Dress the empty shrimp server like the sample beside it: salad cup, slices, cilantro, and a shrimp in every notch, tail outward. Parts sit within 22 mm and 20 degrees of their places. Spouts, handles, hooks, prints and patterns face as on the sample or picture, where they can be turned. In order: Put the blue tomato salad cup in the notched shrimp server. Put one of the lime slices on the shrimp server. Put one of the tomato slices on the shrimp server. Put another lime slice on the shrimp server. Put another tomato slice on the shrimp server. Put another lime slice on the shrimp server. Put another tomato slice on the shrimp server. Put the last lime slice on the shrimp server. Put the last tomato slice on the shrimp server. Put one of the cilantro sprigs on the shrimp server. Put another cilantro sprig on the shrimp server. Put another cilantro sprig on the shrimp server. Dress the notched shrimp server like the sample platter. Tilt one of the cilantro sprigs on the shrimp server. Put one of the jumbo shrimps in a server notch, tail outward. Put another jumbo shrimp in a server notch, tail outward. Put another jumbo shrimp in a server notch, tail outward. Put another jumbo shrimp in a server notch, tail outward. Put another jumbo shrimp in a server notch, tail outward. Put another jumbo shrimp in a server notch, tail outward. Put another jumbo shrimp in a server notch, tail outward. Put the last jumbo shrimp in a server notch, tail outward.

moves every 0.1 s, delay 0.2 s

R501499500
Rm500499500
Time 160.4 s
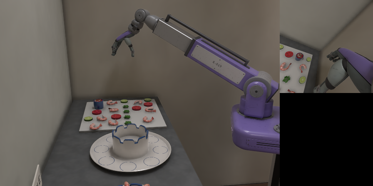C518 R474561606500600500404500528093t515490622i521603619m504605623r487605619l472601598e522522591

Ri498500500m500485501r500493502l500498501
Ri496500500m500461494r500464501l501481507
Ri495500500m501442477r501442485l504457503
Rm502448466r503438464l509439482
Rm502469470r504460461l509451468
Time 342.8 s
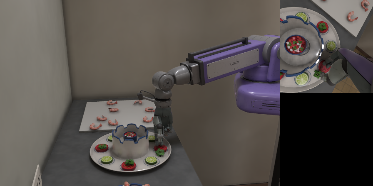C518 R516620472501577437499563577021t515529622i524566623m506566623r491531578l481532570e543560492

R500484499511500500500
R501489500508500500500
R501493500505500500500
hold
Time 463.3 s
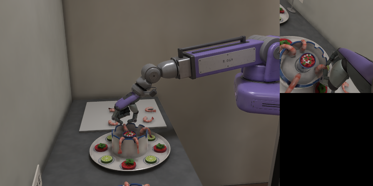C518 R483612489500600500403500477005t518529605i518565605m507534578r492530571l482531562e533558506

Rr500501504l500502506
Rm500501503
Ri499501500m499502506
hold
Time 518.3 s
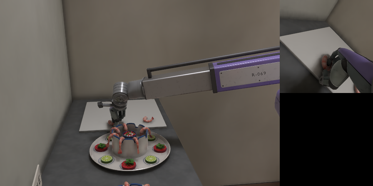C518 R468631527500600500475500597004t518531604i518564605m506537587r491531579l482532570e503576496

Ri501496499
Rt500500499i500499499r500500499l501500500
Rt500502498i500497499m500498496r500499496l501499497
Rl502499496
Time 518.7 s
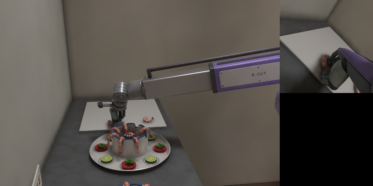C518 R469631527500600500475500597001t518533604i519561604m506537587r491531579l482532570e503576496

Rt501504499i501496499m500498496r500499496
Rt500503499m500498496r500499496l502499496
Rt500503499i501495498m500498496r500499496l501499496
Rm500499496r500499496
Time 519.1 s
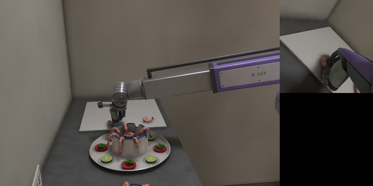C518 R469631527500600500475500597000t518534604i519560604m507535583r491530575l483531566e503576496

Rm500499496r500499496l501500497
Rm500499496r500499496
hold
R501499501m500500497r500500496l500501499
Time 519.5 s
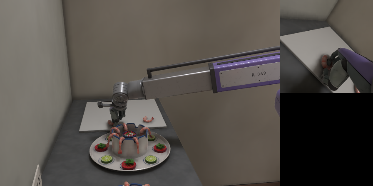C518 R469631527500600500475500597000t518535604i519560604m507533578r492529571l483530562e503576496

R501496501
R502491500
R504484496500498501500m500500498r500500497l501500499
R508479491500495501500
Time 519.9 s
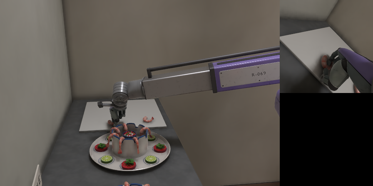C518 R469630527500600500475500597000t518535604i519560604m507533574r492529568l483531560e504574496

R516475480500486500500
R523474471500477500500
R527475465500470500500
R527478466500467500500
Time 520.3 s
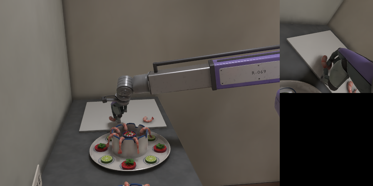C518 R475620518500600500454500589000t518535604i519560604m507533573r492529567l483531558e513567492

R525480467500466500500
R525481467500466500500
R525482468499467500500
R524482468499468500500
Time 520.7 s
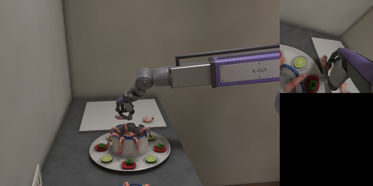C518 R485613505500600501420500560000t518535604i519560604m507533573r492529567l483531558e532560487

R522484470499473501500
R520486473499478501500
R517491479499485500500
R512495485499490500500
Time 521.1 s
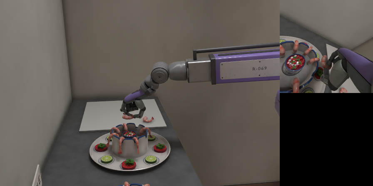C518 R493607493499600501404499529000t518535604i519559604m507533573r492529567l483531558e545555485

R507498492
hold
hold
hold
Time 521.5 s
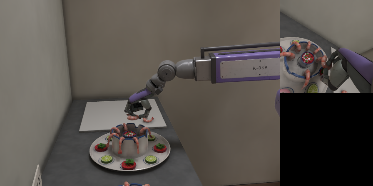C518 R495606490499600500403499523000t518535604i519559604m507533573r492529567l483531558e549554484

hold
R501506500500502499500
R501513500500504499500
R501515500500504500500
R501511500
R501506501500501500500
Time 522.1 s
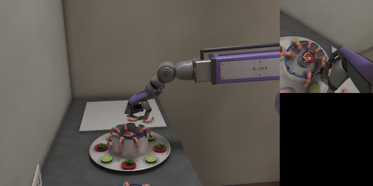C518 R495610490500600500404500527000t518535604i519559604m507533573r492529567l483531558e548557483

R501502501500501500500
hold
hold
Ri500497499l500500501
